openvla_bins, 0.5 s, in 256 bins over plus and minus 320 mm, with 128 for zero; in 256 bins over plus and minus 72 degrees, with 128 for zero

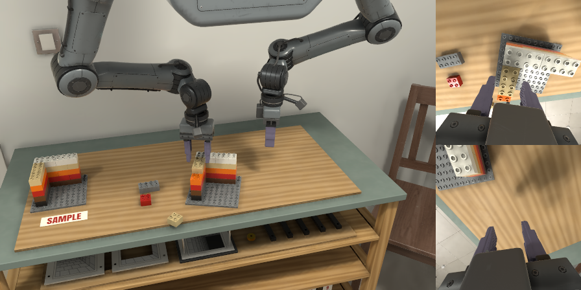R 164 -20 1294, 1 86 50, 12 -50 86, 47. L -59 37 1239, 1 86 51, 99 5 -11, 47. Base. Camera 787, -1 -86 -50

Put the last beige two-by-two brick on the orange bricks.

128 128 128 128 128 128 126 114 151 101 128 153 142 126 128 128 128
